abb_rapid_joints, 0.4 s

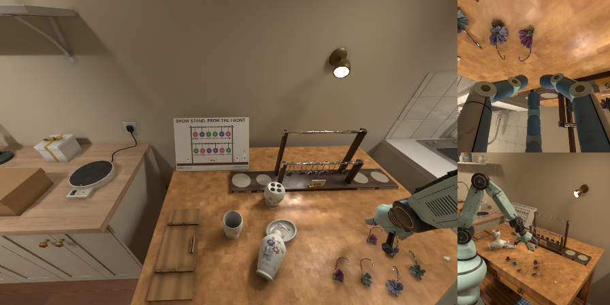R joints 43 13 132 -47 0 -15, 348 -338 131, 36 -39 -84, 90 39 20, 20, tips 0 -18 147, 16 9 147, -15 9 147. Torso joints 318. Base. Camera 55 207 684, 79 -3 -61, -4 -100 0
MoveAbsJ [42.8,13.0,131.7,-47.3,0.0,-15.1], vmax, fine, tool0;
g_MoveTo 19.7;
Set_thumb [0.0,-17.8,146.7];
Set_index [15.7,9.0,146.7];
Set_middle [-15.2,9.0,146.6];
Set_torso [318.4];
Set_base [0.0,0.0,0.0];

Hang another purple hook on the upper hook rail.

MoveAbsJ [36.4,15.0,129.5,-54.1,20.2,-2.0], vmax, fine, tool0;
g_MoveTo 19.4;
Set_thumb [0.0,-17.5,146.7];
Set_index [15.8,9.1,146.7];
Set_middle [-15.3,9.1,146.6];
Set_base [0.1,-0.1,0.0];
